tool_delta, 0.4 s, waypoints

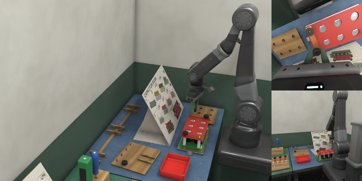R 322 866 1583, 0 100 0, -58 0 -82, 26. Base. Camera 1766, 1 43 90, 100 -2 0

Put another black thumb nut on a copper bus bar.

R498501508500500500474 B500500500
